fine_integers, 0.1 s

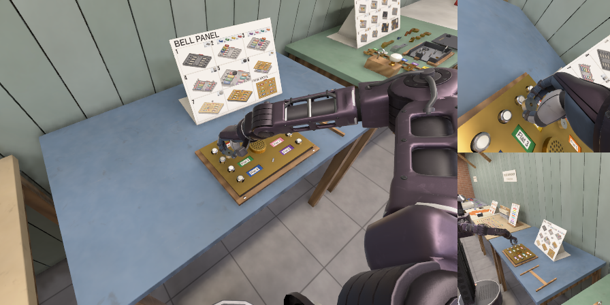R 519 -186 70, 1 0 -100, 88 47 1, 19, tips 13 24 104, 20 56 105, 6 55 105, -8 34 48, -18 34 44. Base. Camera 124 -31 564, 61 -24 -76, -36 -93 0
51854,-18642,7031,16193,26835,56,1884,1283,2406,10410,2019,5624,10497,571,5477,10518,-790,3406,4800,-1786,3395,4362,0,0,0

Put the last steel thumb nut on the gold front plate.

49697,-24695,6956,17802,25815,64,435,1393,3677,10026,1927,5008,10330,534,4721,10233,-843,3461,4738,-1786,3494,4262,0,2,-1
